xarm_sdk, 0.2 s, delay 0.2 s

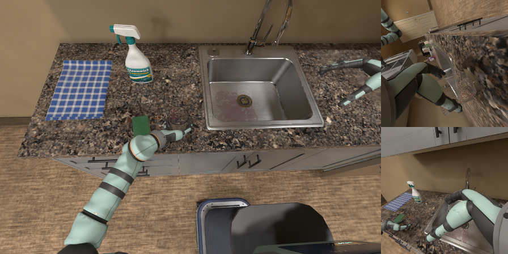R 410 -53 364, -4 79 -62, 100 3 -2, 81, tips 13 -10 103, 18 89 104, 3 90 105. L 468 313 65, 86 -12 -50, 13 99 -1, 77, tips 12 5 104, 18 -84 106, 3 -85 106. Camera 169 302 673, 42 -6 -90, -5 -100 4
right.set_servo_cartesian([410.1, -53.4, 363.7, -178.4, -51.9, 90.7])
right.set_gripper_position(850)
right.move_thumb(12.6, -10.3, 103.3)
right.move_index(17.8, 89.0, 104.3)
right.move_middle(3.4, 89.6, 105.3)
left.set_servo_cartesian([467.7, 313.1, 65.1, -179.4, 59.9, 173.0])
left.set_gripper_position(812)
left.move_thumb(12.3, 5.0, 104.4)
left.move_index(17.7, -83.6, 105.7)
left.move_middle(3.3, -85.5, 105.8)

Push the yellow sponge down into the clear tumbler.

right.set_servo_cartesian([409.2, -53.3, 364.1, -178.6, -51.9, 90.8])
left.set_servo_cartesian([427.8, 352.8, 119.4, -178.3, 53.8, 178.3])
left.set_gripper_position(850)
left.move_thumb(12.2, 10.3, 103.6)
left.move_index(17.8, -88.8, 104.7)
left.move_middle(3.2, -87.6, 104.8)
